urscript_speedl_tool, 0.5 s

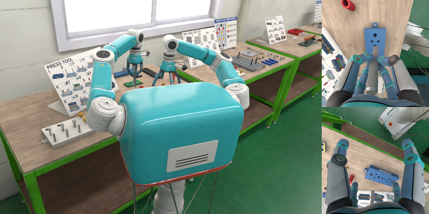R 72 575 1171, 0 100 0, -94 0 -35, 126, tips 0 -73 123, 72 0 123, 0 72 123, -72 0 123. L -105 584 1267, 0 100 -1, 100 0 -8, 9, tips 0 10 123, 12 0 123, 0 -13 123, -10 0 122. Base. Camera 801, 4 53 85, 100 -7 0

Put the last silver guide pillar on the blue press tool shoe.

speedl(in_tool([0.000, 0.000, 0.000, 0.00, 0.00, 0.00]), a=5) # right
rq_move(0) # right
set_thumb([0.000, 0.000, 0.000]) # right
set_index([0.000, 0.000, 0.000]) # right
set_middle([0.000, 0.000, 0.000]) # right
set_ring([0.000, 0.000, 0.000]) # right
speedl(in_tool([0.015, 0.018, 0.094, 0.00, 0.00, 0.00]), a=5) # left
rq_move(255) # left
set_thumb([0.000, 0.000, 0.000]) # left
set_index([0.000, -0.002, 0.000]) # left
set_middle([0.002, 0.000, 0.000]) # left
set_ring([0.000, 0.000, 0.000]) # left
set_base([0.000, 0.000, 0.000])
